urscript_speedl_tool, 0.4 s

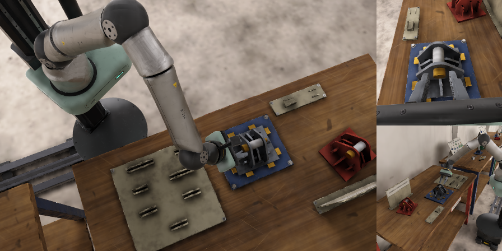R 167 941 266, 67 69 28, 38 0 -92, 36. Camera 1045, 0 94 34, 100 0 0

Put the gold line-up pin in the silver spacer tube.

speedl(in_tool([0.066, 0.001, -0.153, 0.00, 0.00, 0.00]), a=5)
rq_move(171)
